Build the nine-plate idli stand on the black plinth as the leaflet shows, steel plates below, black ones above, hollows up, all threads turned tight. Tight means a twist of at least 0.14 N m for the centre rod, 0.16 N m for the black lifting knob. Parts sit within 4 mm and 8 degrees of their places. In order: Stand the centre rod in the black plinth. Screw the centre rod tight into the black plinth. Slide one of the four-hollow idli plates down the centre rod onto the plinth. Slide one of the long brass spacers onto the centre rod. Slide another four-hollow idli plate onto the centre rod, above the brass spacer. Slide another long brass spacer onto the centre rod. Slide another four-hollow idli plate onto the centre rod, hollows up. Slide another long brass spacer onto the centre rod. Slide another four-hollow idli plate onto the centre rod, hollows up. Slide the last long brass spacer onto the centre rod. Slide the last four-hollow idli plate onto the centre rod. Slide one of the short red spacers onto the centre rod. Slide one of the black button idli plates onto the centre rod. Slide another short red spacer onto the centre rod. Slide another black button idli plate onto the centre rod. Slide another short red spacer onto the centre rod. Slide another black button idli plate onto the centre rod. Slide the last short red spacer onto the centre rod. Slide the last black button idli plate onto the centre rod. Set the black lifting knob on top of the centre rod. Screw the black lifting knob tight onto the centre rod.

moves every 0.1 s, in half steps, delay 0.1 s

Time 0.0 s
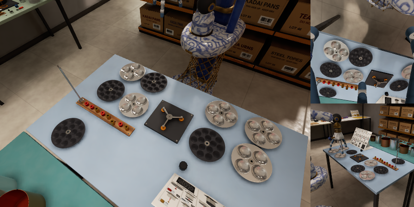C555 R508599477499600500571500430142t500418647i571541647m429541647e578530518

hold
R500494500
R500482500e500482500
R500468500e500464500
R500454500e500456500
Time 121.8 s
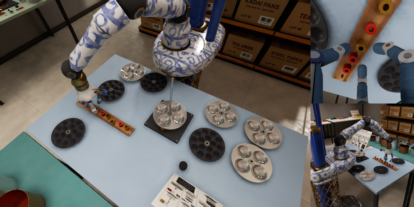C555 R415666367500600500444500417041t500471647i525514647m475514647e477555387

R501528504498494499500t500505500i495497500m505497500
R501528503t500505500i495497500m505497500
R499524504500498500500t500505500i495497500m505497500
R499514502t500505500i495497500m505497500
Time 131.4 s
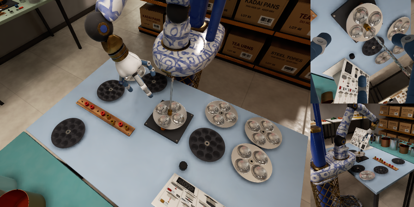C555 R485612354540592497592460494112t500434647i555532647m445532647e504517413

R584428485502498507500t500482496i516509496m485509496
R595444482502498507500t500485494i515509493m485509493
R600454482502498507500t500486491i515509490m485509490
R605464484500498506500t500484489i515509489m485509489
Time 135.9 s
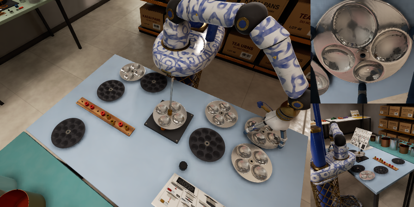C555 R621676334501600499600499503142t500416645i574543644m428542645e575571387

Rt500504502i492495504m507496504
Rt500507503i490494505m509495504
Rt500508503i489493505m509495504
Rt500509503i488493505m510494504
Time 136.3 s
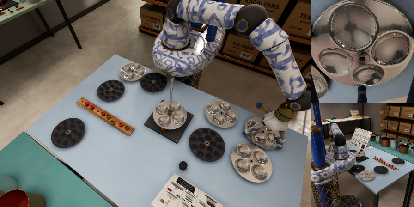C555 R621678334502600499600498503142t500414644i575543644m427542645e575572386

R500502500500498500500
hold
R500502500500500500500
hold
R498498499
R498492499
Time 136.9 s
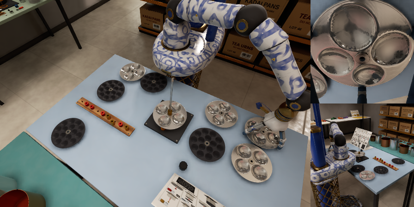C555 R621678334502600499600498503142t500414644i575543644m427542645e575572386

R498476499
R496452501
R489428502
R480410504
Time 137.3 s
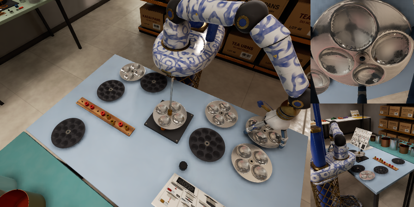C555 R620671334502600499600498503142t500414644i574543644m427542645e573564388

R464400506500498500500e473416522
R451398508502496501500t500509504i489492505
R441402511501494503500
R433408510501494503500
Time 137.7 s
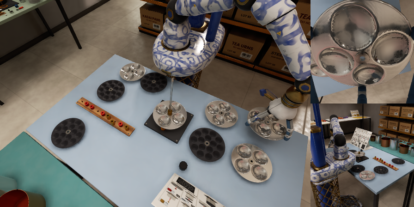C555 R612650336502600498600498505142t500414644i575543644m427542645e565546393

R426410512502494501500
R421416515502494501500t500509503i488494504m512493504
R416422515503496503500i490496503m509495503
R417428513503496503500t500497498i505504497m495503497
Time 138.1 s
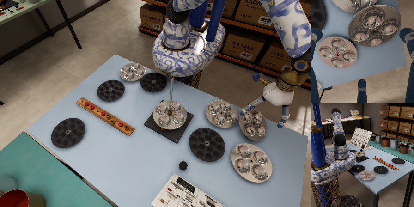C555 R598634338502600498600498509130t500424648i563535649m437536649e556533398

R446454509
hold
hold
R500500500500500500500m498501500
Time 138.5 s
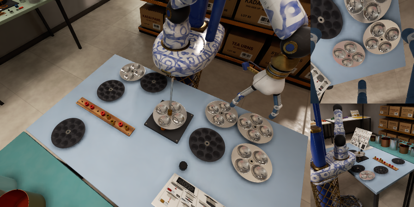C555 R587624340501600499599499511139t500422647i567539647m433538647e548526403

hold
R502504501t500498500i502501500m498502500
R509516499t500492498i507504498m493504498
R519532500500496500500t500487494i512507494m489506494
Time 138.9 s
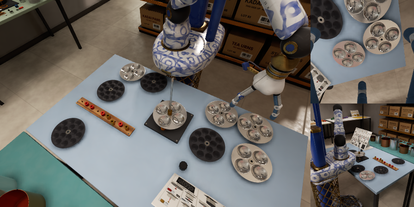C555 R587625340501600499599499511142t500420646i569540646m430540646e548526402

R529552502500492500500t500483490i514508490m486508490
R540568501500490500500t500483488i515509488m485509488
R547576499499488502500
R553578499499486502500i507504495
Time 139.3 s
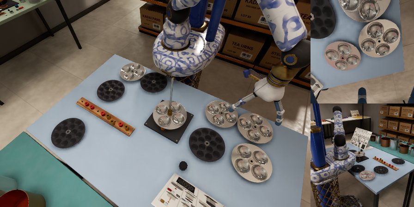C555 R594637340501600500599499517142t500400635i585549636m415549636e555534396

R561574500500484500500
R564570499500486500500
R561568500500488500500
R549566500498490499500
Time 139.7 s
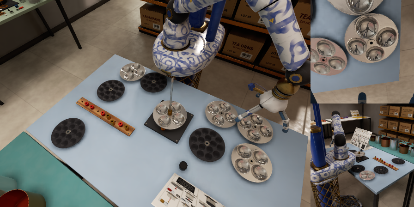C555 R606651340500600500597500526142t500396632i590552633m411551633e562544392

R532562500498492499500
R516552501
R506536500
R500518500
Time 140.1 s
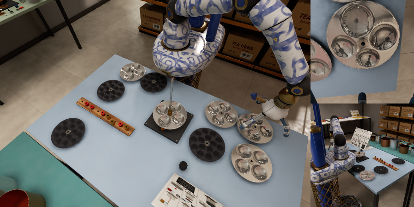C555 R613664340499600501595501532142t500396632i590552633m411551633e568555389

R498506499
hold
hold
R500506500t500504503i498499502m502499502
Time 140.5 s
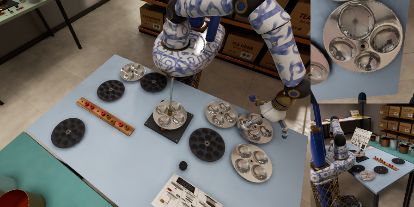C555 R613667340499600500595500532142t500396632i590552633m411551633e569557388

R500516500501500498500t500510507i493496505m507496506
R500528500t500513510i490494508m511494509
R500538500t500512509i491495507m508495507
R501538503t500511507i490494507m509495506
